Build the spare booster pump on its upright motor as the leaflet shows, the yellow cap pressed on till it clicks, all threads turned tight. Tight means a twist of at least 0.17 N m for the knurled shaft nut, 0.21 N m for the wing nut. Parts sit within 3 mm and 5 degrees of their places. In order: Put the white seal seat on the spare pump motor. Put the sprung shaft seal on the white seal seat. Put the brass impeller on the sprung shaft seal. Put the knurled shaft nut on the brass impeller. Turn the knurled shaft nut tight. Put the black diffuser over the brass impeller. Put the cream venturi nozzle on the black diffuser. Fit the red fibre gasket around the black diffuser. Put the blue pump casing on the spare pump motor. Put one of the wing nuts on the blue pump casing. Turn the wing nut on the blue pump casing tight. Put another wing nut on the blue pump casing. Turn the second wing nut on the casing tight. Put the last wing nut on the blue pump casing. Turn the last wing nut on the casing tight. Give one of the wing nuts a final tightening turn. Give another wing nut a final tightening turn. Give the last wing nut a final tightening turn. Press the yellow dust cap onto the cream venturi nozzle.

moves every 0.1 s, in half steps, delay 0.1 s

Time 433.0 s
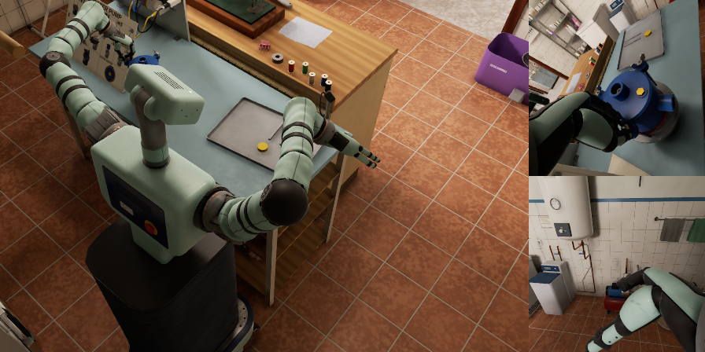C552 R558737461558571540559498419081t513490603i518589604m503590605e506697390 L368798626489599499401489493003t518470604i518449605m504460601e339754557

L504498494500552502500t497480492i500513496
L502498494500530502500
L499498492498514502500
Li500514495m500501500
hold
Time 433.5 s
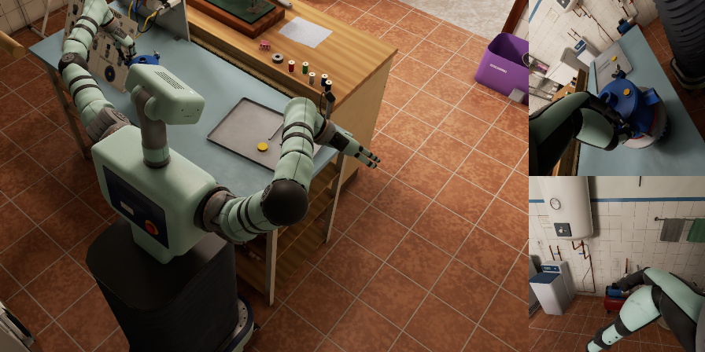C552 R558737461558571540559498419081t513490603i518589604m503590605e506697390 L368798626489599503404488525002t522470604i518449606m505461601e346757561

hold
L500494494500500500500
hold
hold
hold
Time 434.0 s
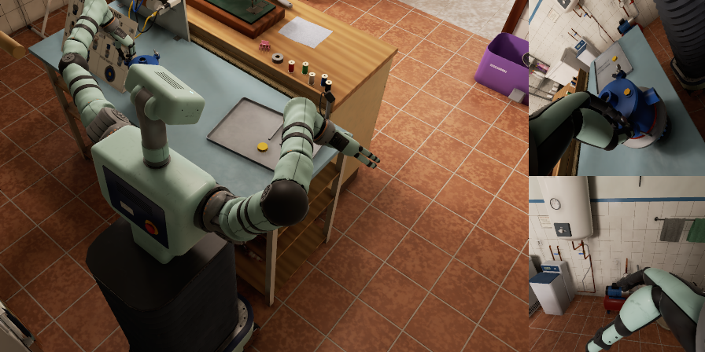C552 R558737461558571540559498419081t513490603i518589604m503590605e506697390 L368797626489599503404488524001t521469604i519449606m505462601e346757562

L502496496500500500500
hold
hold
hold
L502496496500500500500
hold
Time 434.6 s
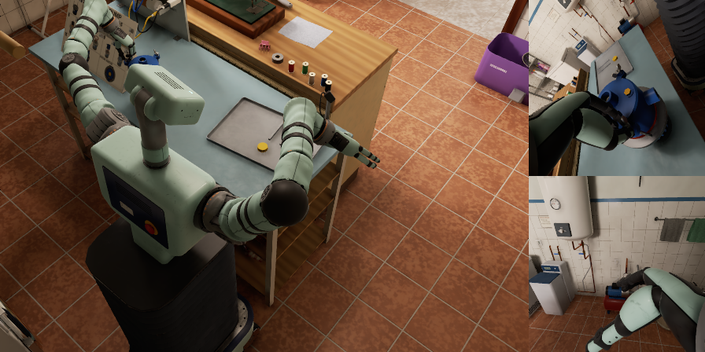C552 R558737461558571540559498419081t513490603i518589604m503590605e506697390 L368797626489599503404489524001t521469604i520449606m505462601e346758562

hold
hold
L502498494498490502500t497484494i498512496
L499500490498474502500t498494498i500505499
L499500490500464502500t501500500i500499500e464500476
